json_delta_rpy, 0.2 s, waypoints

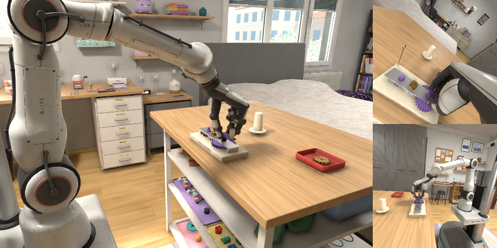R 623 65 75, -1 -1 -100, 100 -7 -1, 18, tips 21 45 176, 33 85 177, 9 84 177, -14 61 79, -31 59 72. Base. Camera 89 -616 393, 46 83 -32, 88 -48 0

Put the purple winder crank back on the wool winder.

{"arm": {"position": {"x": -0.1, "y": -0.4, "z": 1.5}, "rotation": {"roll": -0.1, "pitch": 0.3, "yaw": -0.1}, "grip": 0.03, "thumb": {"thumb_x": 1.0, "thumb_y": 19.0, "thumb_z": -6.0}, "index": {"index_x": -1.0, "index_y": -8.0, "index_z": -3.0}, "middle": {"middle_x": -1.0, "middle_y": -9.0, "middle_z": -4.0}, "ring": {"ring_x": -0.5, "ring_y": -0.2, "ring_z": 0.1}, "little": {"little_x": 0.6, "little_y": -0.1, "little_z": 0.1}}, "base": {"forward": 0.2, "left": -0.1, "turn_left": 0.0}}
